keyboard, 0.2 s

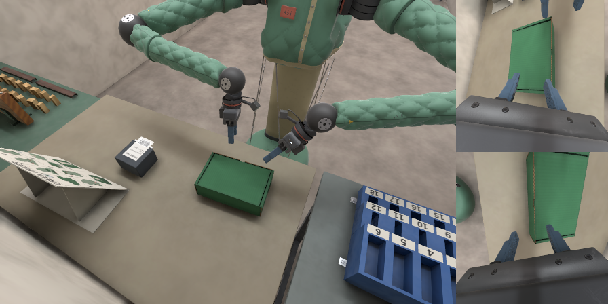R -4 617 583, -1 95 -31, -17 -31 -94, 58. L 124 608 473, -67 74 -11, 45 52 72, 50. Base. Camera 781, -3 77 63, 100 3 0

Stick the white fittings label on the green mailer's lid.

R> a11 r1 w9 i3 q6 l4 L> a12 r3 w1 i2 q3 l7
